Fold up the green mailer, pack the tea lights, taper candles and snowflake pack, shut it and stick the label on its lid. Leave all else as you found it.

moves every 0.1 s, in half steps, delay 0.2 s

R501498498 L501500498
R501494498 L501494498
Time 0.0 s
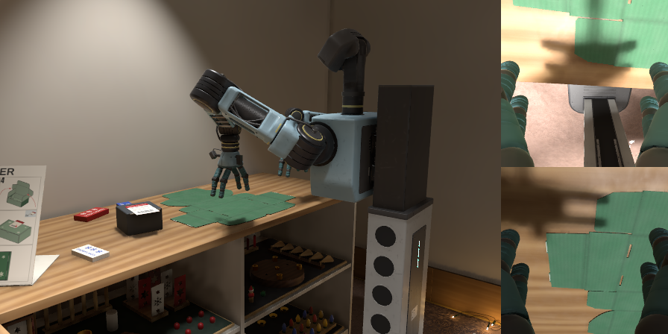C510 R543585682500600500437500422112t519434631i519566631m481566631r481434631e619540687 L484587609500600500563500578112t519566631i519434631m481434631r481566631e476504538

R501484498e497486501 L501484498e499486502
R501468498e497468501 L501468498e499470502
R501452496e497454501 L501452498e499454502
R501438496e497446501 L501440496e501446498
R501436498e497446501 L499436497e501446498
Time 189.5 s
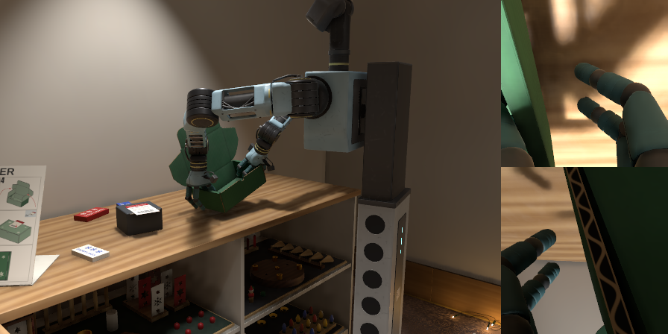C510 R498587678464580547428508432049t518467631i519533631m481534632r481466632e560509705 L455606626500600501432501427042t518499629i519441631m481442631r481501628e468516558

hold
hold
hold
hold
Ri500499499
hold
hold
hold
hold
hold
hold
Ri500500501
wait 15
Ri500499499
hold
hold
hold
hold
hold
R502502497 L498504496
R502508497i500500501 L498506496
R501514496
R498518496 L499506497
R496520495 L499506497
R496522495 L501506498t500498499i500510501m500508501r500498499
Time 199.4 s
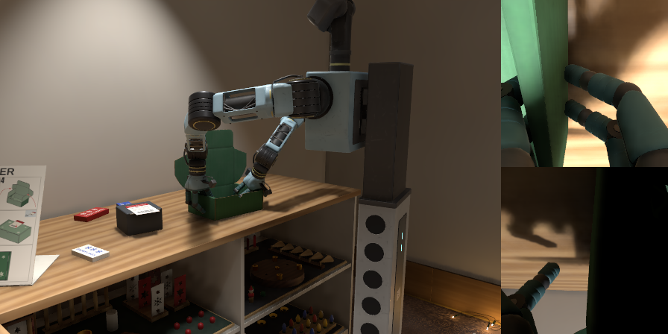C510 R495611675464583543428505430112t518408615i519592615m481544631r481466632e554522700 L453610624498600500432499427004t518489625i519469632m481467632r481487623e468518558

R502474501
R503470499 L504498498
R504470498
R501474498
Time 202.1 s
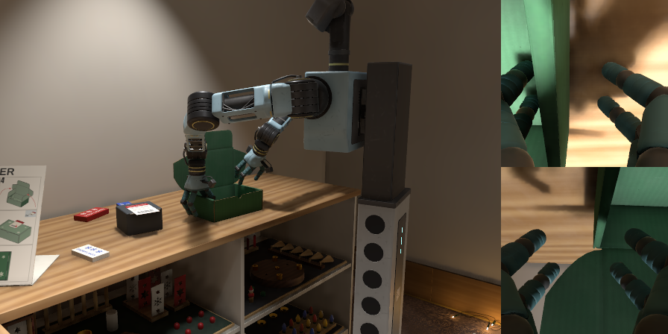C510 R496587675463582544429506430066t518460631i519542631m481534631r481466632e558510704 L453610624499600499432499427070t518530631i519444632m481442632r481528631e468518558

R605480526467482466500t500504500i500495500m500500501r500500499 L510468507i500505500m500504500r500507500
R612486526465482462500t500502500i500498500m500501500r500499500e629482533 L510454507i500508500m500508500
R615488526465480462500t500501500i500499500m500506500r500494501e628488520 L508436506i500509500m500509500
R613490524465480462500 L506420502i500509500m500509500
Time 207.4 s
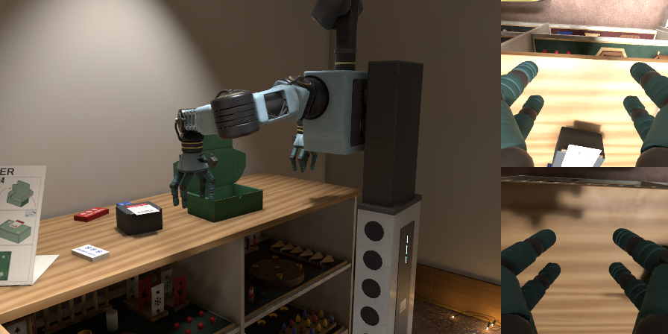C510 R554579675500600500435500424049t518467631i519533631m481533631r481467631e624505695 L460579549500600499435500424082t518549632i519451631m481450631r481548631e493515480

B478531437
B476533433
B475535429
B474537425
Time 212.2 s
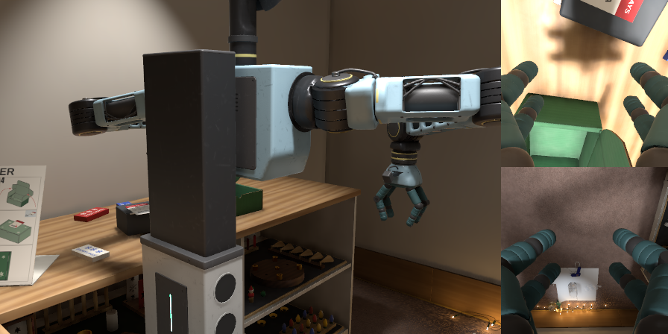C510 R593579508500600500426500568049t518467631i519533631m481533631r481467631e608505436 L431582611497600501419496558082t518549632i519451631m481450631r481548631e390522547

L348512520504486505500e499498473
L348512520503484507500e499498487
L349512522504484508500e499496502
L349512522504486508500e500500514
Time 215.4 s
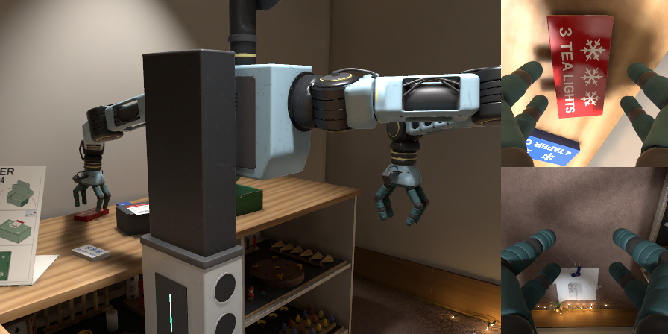C510 R593579508500600500426500568049t518467631i519533631m481533631r481467631e608505436 L356607631488599504407488535075t518546631i519455631m481455631r481546631e396528565

hold
hold
hold
hold
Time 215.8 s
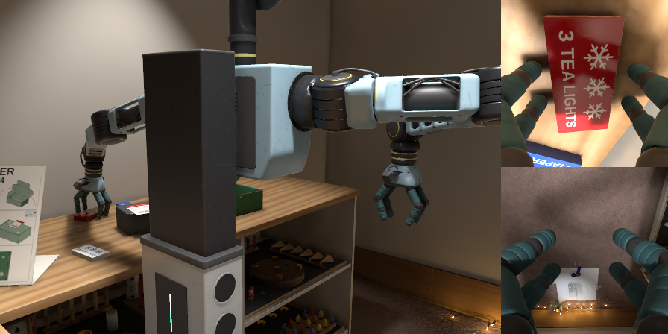C510 R593579508500600500426500568049t518467631i519533631m481533631r481467631e608505436 L356612631488599504407487535076t518546631i519454631m481454631r481546631e397530567

L499498497
hold
L498498496
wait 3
Lt500494500i500505500m500505500r500496500
hold
Lt500494500m500505500r500496500
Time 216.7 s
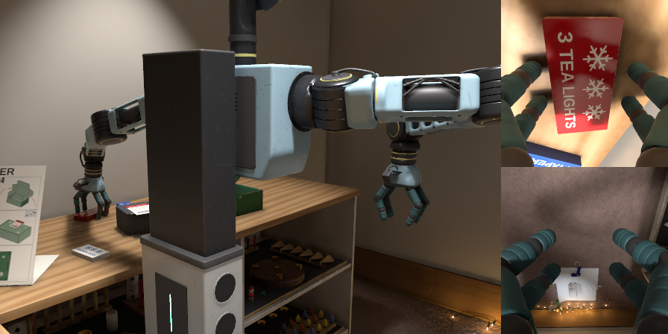C510 R593579508500600500426500568049t518467631i519533631m481533631r481467631e608505436 L356612631488599504407487535076t518546631i519454631m481454631r481546631e397530566

Lt500494500i500505500m500505500r500496500
Lt500495500i500505500m500505500r500495500
Lt500495500i500505500m500505500
Lt500495500i500505500m500505500r500495500
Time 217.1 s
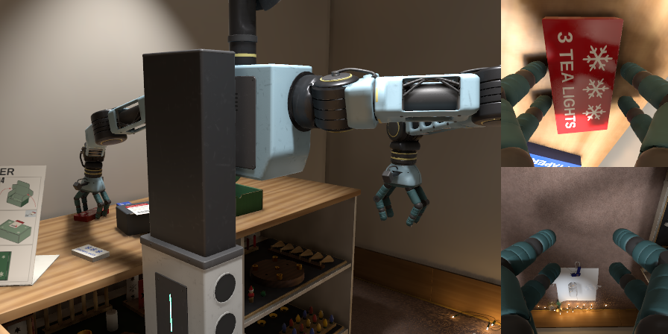C510 R593579508500600500426500568049t518467631i519533631m481533631r481467631e608505436 L356612631488599504407487535063t518539631i519459631m481459631r481542631e397530566

Lt500499500i500505500m500505500r500495500
Li500500499m500499500r500495500
Li500499500m500499500r500495500
Lt500497500i500504500m500505500r500496500
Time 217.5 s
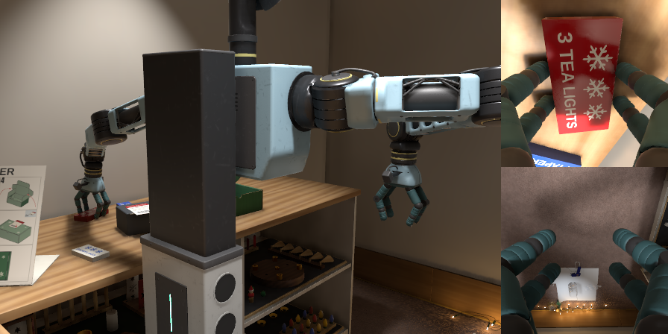C510 R593579508500600500426500568049t518467631i519533631m481533631r481467631e608505436 L356612631488599504407487535056t518535631i519463631m481463631r481537631e397530566

Lt500493499i500512499m500512498r500490498
Lt500489498i500519497m500519497r500484497
Lt500488498m500518497r500483496
L501496498
L501494498r500484497
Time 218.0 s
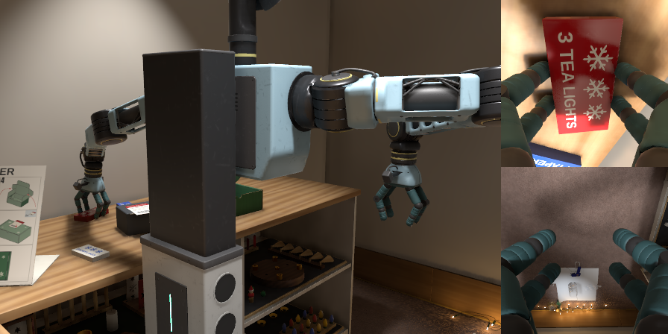C510 R593579508500600500426500568049t518467631i519533631m481533631r481467631e608505436 L356612631488599504407487535053t518534631i519464631m481464631r481534631e397530566

L499490497t500490499i500517497
L499480497
L502468497
L505452496
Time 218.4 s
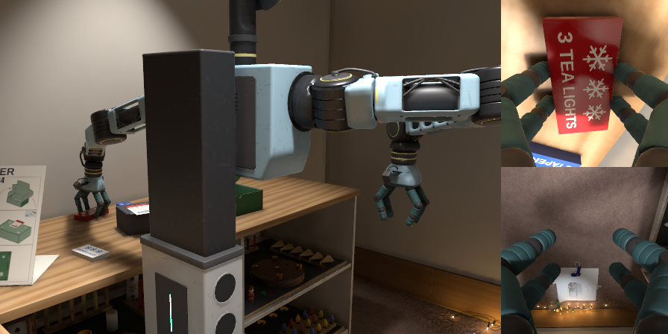C510 R593579508500600500426500568049t518467631i519533631m481533631r481467631e608505436 L356612631488599504407487535052t518533631i519464631m481465631r481533631e397530566

L513438494500502500500
L534432492500504500500e478480454
L558430485500506500500
L586438478500508500500
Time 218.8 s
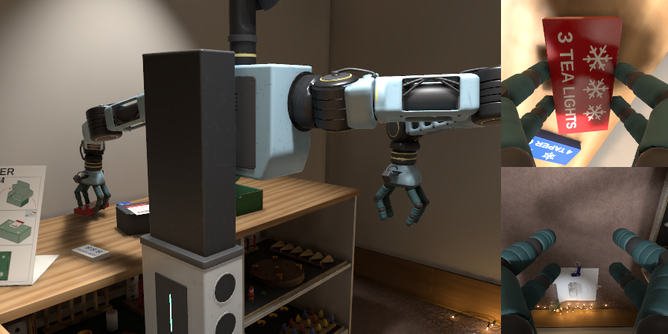C510 R593579508500600500426500568049t518467631i519533631m481533631r481467631e608505436 L357604631488599504407487535052t518533631i519464631m481465631r481533631e395526563

L608446471501512498500
L624454462501514498500
L632460453499514497500e489490440
L633464447498514499500e493496445
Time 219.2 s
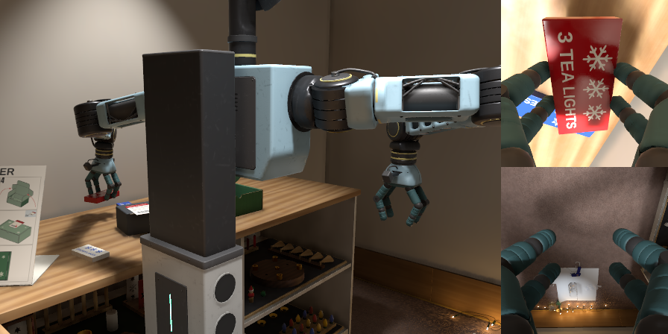C510 R593579508500600500426500568049t518467631i519533631m481533631r481467631e608505436 L370594628488599505409487539052t518533631i519464631m481465631r481533631e391523552

L634466442499516497500e496496455
L634468442499516497500e498498463
L634470442499516497500e497482479
L637476449498516499500e494468501
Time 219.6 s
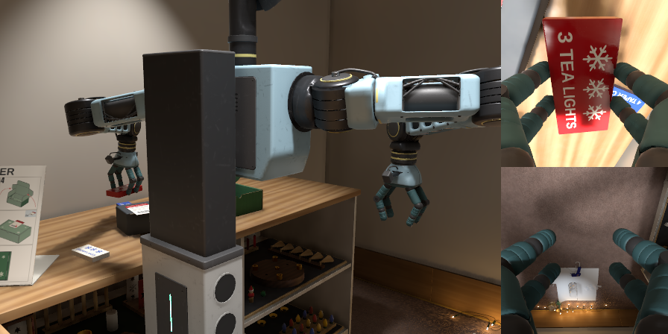C510 R593579508500600500426500568049t518467631i519533631m481533631r481467631e608505436 L393587620488599507413486547052t518533631i519464631m481465631r481533631e389521542

L638480457497518498500e496474524
L642486474498518496500e502490552
L643492491498518496500e508500579
L639498515499516497500e520502611
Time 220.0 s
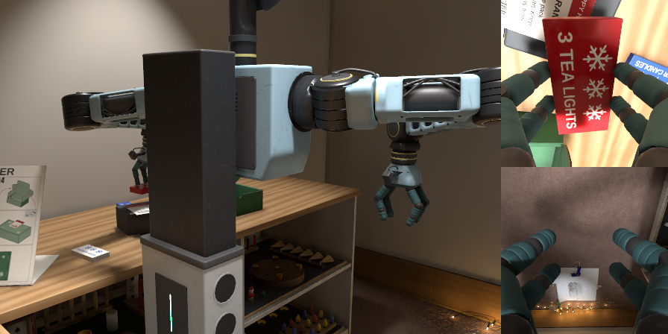C510 R593579508500600500426500568049t518467631i519533631m481533631r481467631e608505436 L417582612488599508418486555052t518533631i519464631m481465631r481533631e388517540

L636504537499514497500e533498635
L629510559499514497500e552488650
L621514575499512497500e568478651
L612516588501510498500e582472640
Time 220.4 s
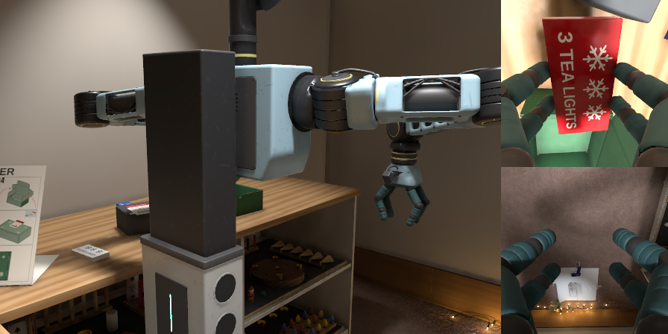C510 R593579508500600500426500568049t518467631i519533631m481533631r481467631e608505436 L438581612489599509423486562052t518533631i519464631m481465631r481533631e391517558

L606516597501510498500e594470629
L596516602501508498500
L587516601501508498500
L574514592
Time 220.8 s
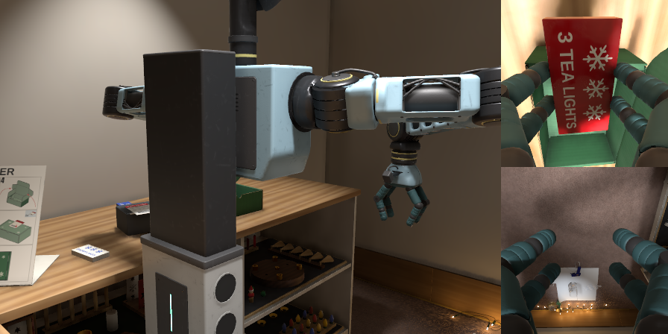C510 R593579508500600500426500568049t518467631i519533631m481533631r481467631e608505435 L461585628490599508428487568052t518533631i519464631m481465631r481533631e404512583

L560510576503504499500
L537506549
L518500524504502498500
hold
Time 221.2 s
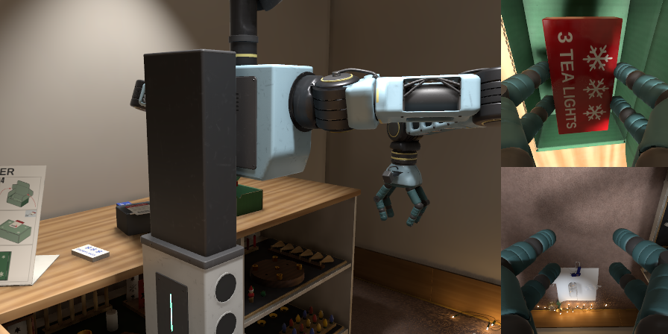C510 R593579508500600500426500568049t518467631i519533631m481533631r481467631e608505435 L474588644490599508430488571052t518533631i519464631m481465631r481533631e420508598

hold
hold
hold
hold
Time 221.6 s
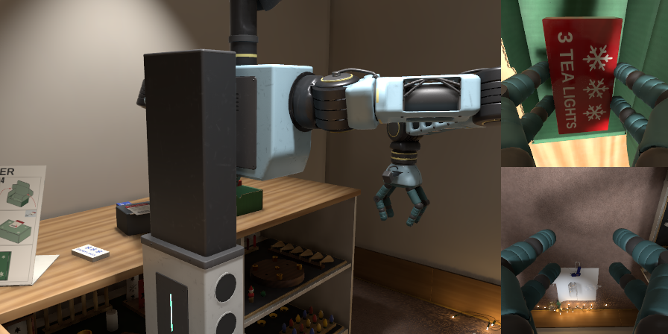C510 R593579508500600500426500568049t518467631i519533631m481533631r481467631e608505435 L476588648491599509431487571052t518533631i519464631m481465631r481533631e423508599

L500500500
hold
hold
L498498499
hold
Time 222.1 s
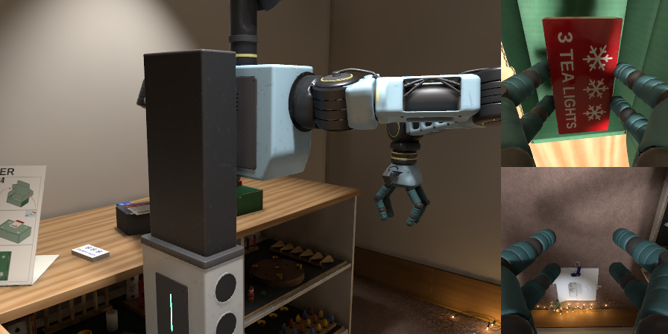C510 R593579508500600500426500568049t518467631i519533631m481533631r481467631e608505435 L477588648491599509431487571052t518533631i519464631m481465631r481533631e423508599

hold
L501510498
L501524498
L500538500e518502512
L500548500500502500500e521502512
L500554500
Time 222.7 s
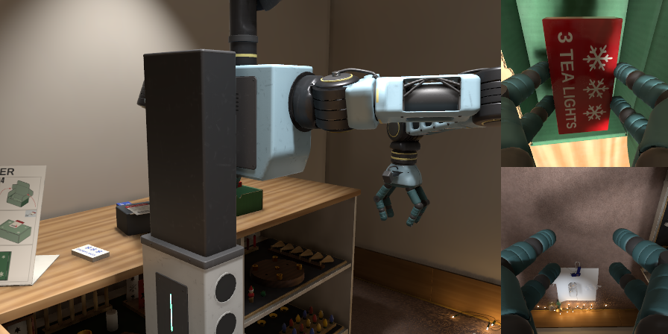C510 R593579508500600500426500568049t518467631i519533631m481533631r481467631e608505435 L477590648491599509431487571052t518533631i519464631m481465631r481533631e424509600

L498558499
L499556497
L498552496
L499544497
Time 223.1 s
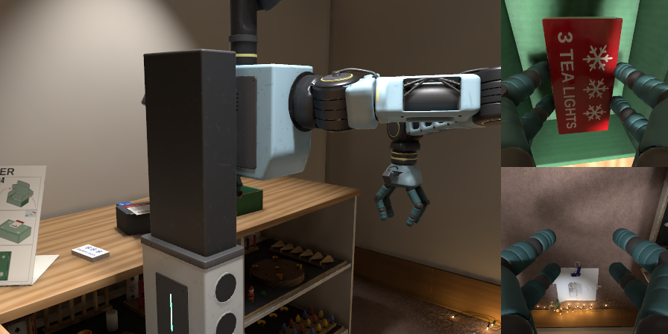C510 R593579508500600500426500568049t518467631i519533631m481533631r481467631e608505435 L477599649491599509432488572052t518533631i519464631m481465631r481533631e428510601

L498536499
L501528498
L499520497
L501510498
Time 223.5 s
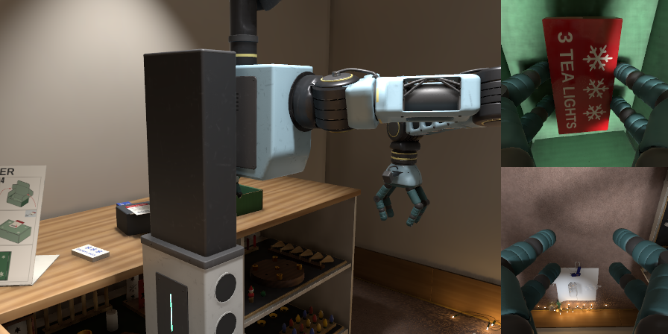C510 R593579508500600500426500568049t518467631i519533631m481533631r481467631e608505435 L477608648491599509432488572052t518533631i519464631m481465631r481533631e431512603

L498504499
hold
hold
L499498497
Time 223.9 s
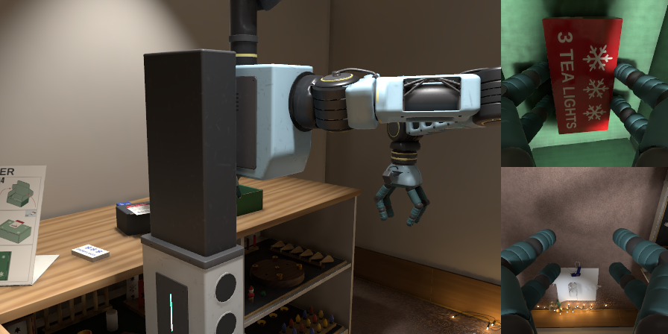C510 R593579508500600500426500568049t518467631i519533631m481533631r481467631e608505435 L477611648492599509432488572052t518533631i519464631m481465631r481533631e432513603

Lt500492499i500513498m500513498r500488499
L499494497t500497500i500504500m500504500r500496500
L499490497t500501500i500499500m500499500r500501500
L499480497t500503500i500497500m500497500r500503500
L499468497t500505500i500496500m500495500r500505500
L500450500t500515500i500486500m500486500r500515500
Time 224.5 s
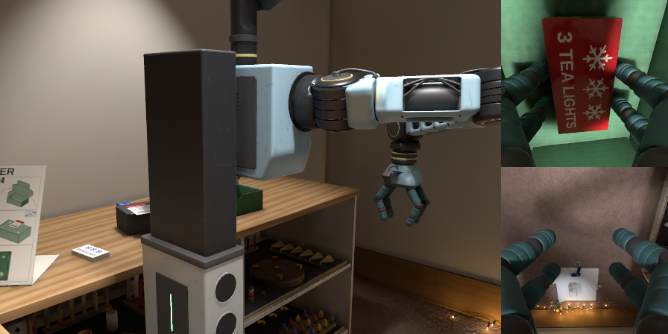C510 R593579508500600500426500568049t518467631i519533631m481533631r481467631e608505435 L477610648492599509432487572056t518534631i519463631m481463631r481535631e432513603

L498432499t500512500i500490500m500490500r500512500
L498418496500498500500
L494406491500496500500
L484402477500490500500
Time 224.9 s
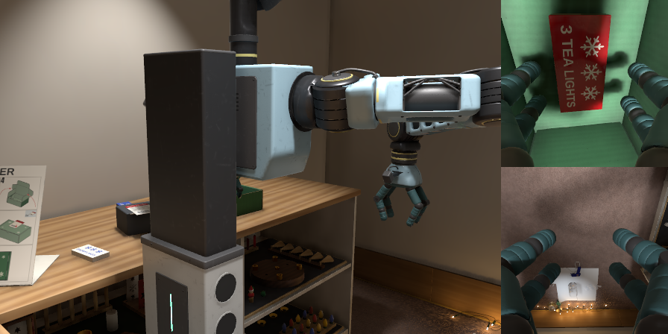C510 R593579508500600500426500568049t518467631i519533631m481533631r481467631e608505435 L477601648492599509432487572079t518547631i519452631m481452631r481547631e429511602

L472404462501484498500
L455408441501474498500
L439414426501466496500
L425418417501456496500
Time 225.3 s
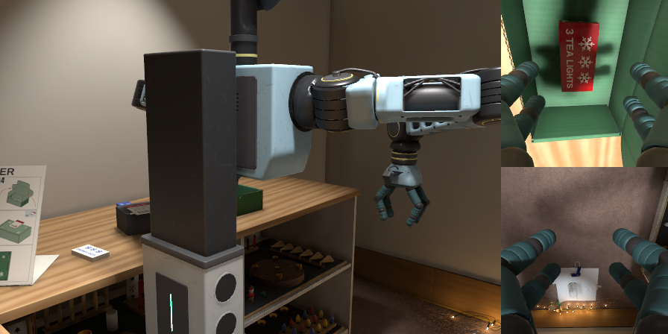C510 R593579508500600500426500568049t518467631i519533631m481533631r481467631e608505435 L474584644492599510427487567080t518548631i519452631m481452631r481548631e420508597

L415422415502450494500
L406426421502446494500
L398428430502444494500e430540392
L387436442500440493500
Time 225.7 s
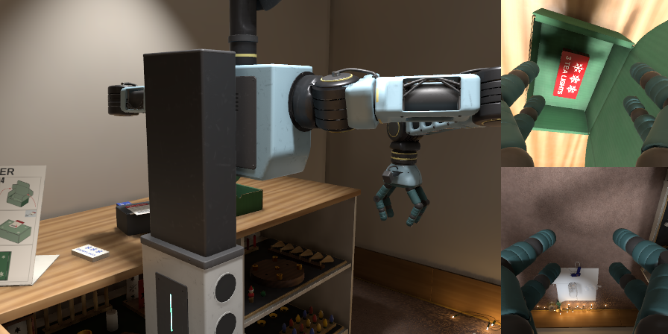C510 R593579508500600500426500568049t518467631i519533631m481533631r481467631e608505435 L461570630493599510412490545080t518548631i519452631m481452631r481548631e404511583

L380446457500436493500
L372464476500434493500e464512402
L368478497503436492500e476506417
L366500517502438494500e485502440
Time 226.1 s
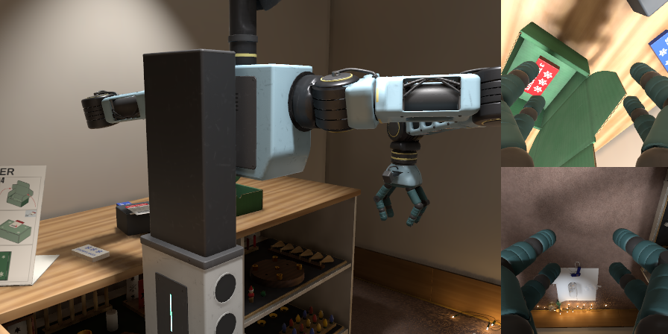C510 R593579508500600500426500568049t518467631i519533631m481533631r481467631e608505435 L441559621495599509401494511080t518548631i519452631m481452631r481548631e393518564

L370520534503442495500e491506458
L378544547503448495500e498506482
L384560555503454495500e501506498
L394576559502460497500e505508515
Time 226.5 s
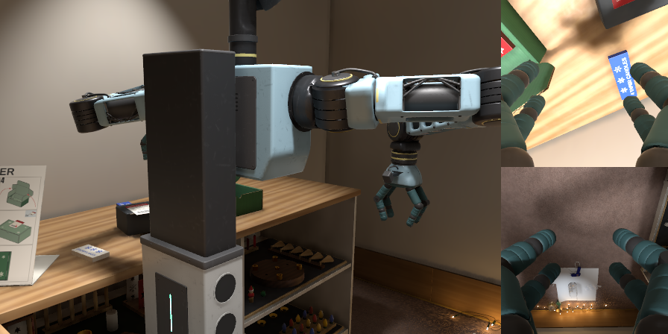C510 R593579508500600501426500568049t518467631i519533631m481533631r481467631e608505436 L419560624497600509403499475080t518548631i519452631m481452631r481548631e390519551

L403588560504464498500
L415596556503470499500
L424596550504476501500
L436588542504482501500
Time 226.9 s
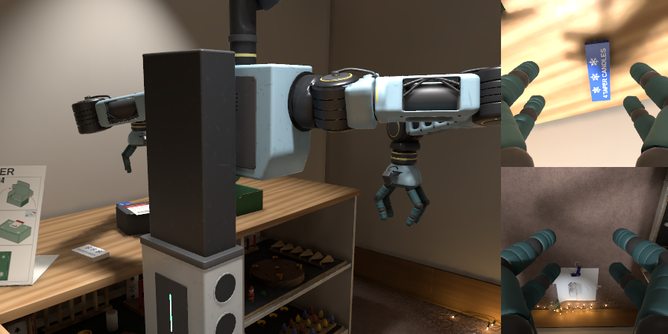C510 R593579508500600501426500568049t518467631i519533631m481533631r481467631e608505435 L401573635498600509412503452080t518548631i519452631m481452631r481548631e390521553

L450574532504486501500
L469546518
L483522508
L494504501502498501500
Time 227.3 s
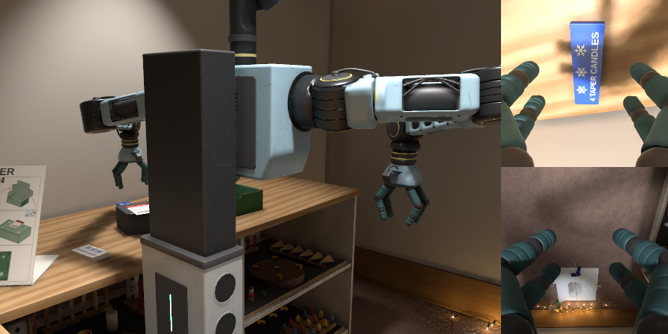C510 R593579508500600500426500568049t518467631i519533631m481533631r481467631e608505435 L391587641498600510417504444080t518548631i519452631m481452631r481548631e392522560

hold
L499498497
hold
hold
hold
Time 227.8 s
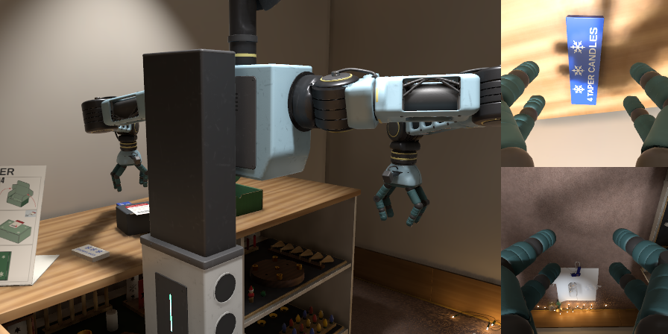C510 R593579508500600500426500568049t518467631i519533631m481533631r481467631e608505436 L389590643497599510419504442080t518548631i519452631m481452631r481548631e393522561

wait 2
L496514507t500495500i500505500m500505500r500496500e506508513
L489530517e511508527
L484546528t500495500r500496500e519508541
L482554531e522506546
L484560528t500494500i500509500m500509500r500491500
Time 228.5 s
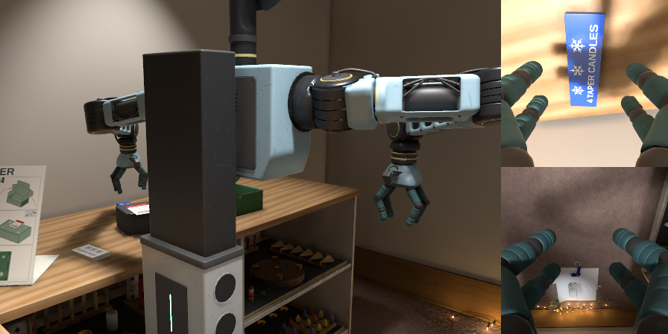C510 R593579508500600500426500568049t518467631i519533631m481533631r481467631e608505436 L388592644497599510419504442074t518545631i519455631m481455631r481546631e394522563

L486560522t500497500i500503500m500503500r500497500
L490556515t500501500i500500499m500499500r500499500
L490546508i500497500m500497500r500502500e521522519
L487532506503502502500e523566498
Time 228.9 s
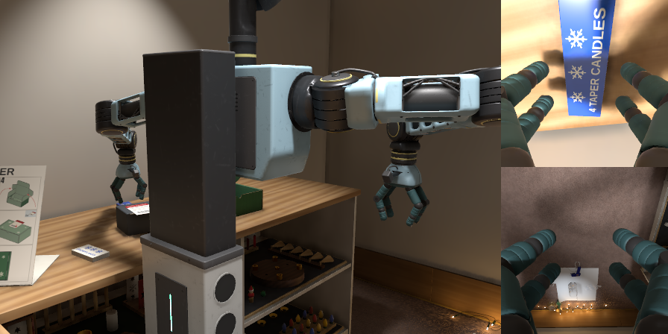C510 R593579508500600500426500568049t518467631i519533631m481533631r481467631e608505435 L385604649498599510419504442063t518540631i519460631m481460631r481540631e398524572

L497532501502500501500e534604484
L508528496e535592487
Le523552494
hold
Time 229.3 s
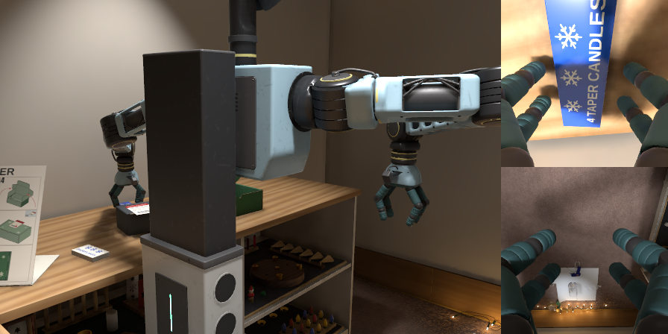C510 R593579508500600500426500568049t518467631i519533631m481533631r481467631e608505435 L384610651497599511418504443068t518542631i519458631m481458631r481542631e402533573

L499500497500500500500
L499498497
hold
hold
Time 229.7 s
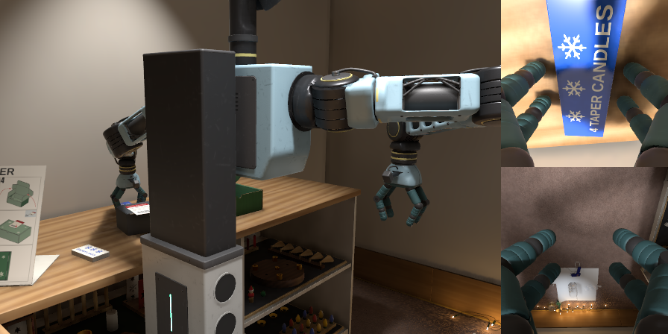C510 R593579508500600500426500568049t518467631i519533631m481533631r481467631e608505436 L385613650497599510419504442069t518542631i519457631m481458631r481542631e405539573

hold
hold
L501496498
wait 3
Lt500495500i500505500m500505500r500495500
hold
Lt500495500
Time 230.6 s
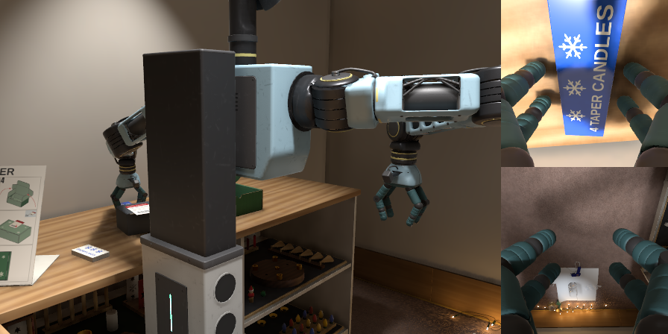C510 R593579508500600500426500568049t518467631i519533631m481533631r481467631e608505436 L385612650497599510419504442069t518542631i519457631m481458631r481542631e405539573

Lt500495500i500505500m500505500r500495500
L499498497t500495500i500505500m500505500r500495500
Lt500495500i500505500m500505500r500495500
Lt500495500i500505500m500505500r500495500
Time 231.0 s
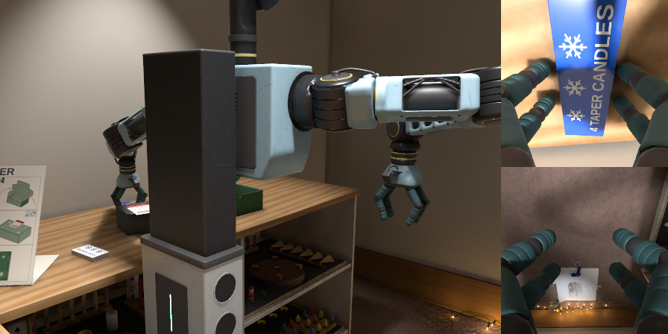C510 R593579508500600500426500568049t518467631i519533631m481533631r481467631e608505436 L385612650497599510419504442058t518536631i519462631m481463631r481537631e405539573

Lt500495500i500505500m500505500r500495500
Lt500498500i500505500m500505500r500495500
Li500503499m500503499r500497499
Lt500494499i500510498m500510498r500490498
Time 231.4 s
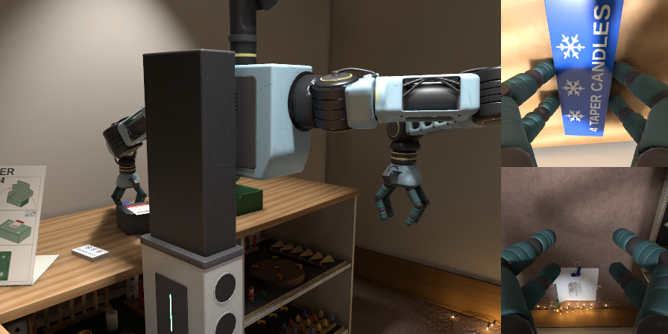C510 R593579508500600500426500568049t518467631i519533631m481533631r481467631e608505436 L385612650497599510419504442048t518531631i519467631m481467631r481532631e405539573

Lt500489497i500516496m500516496r500484496
Lt500488497i500517496m500518496r500482496
L499494497r500483496
L499488497
L499476497t500490498
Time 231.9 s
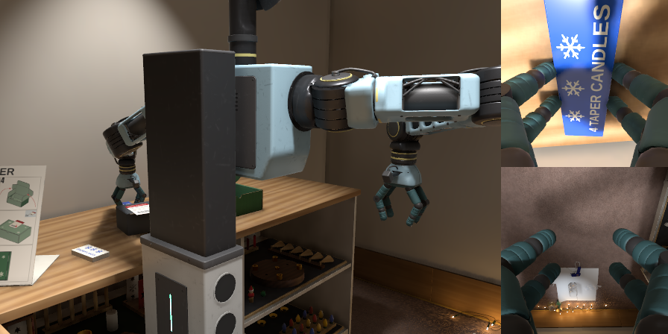C510 R593579508500600500426500568049t518467631i519533631m481533631r481467631e608505436 L385612650497599510419504442044t518529630i519469631m481469631r481530631e405539573

L502464497
L507446493500504500500
L514430486500508500500
L529420471499520502500
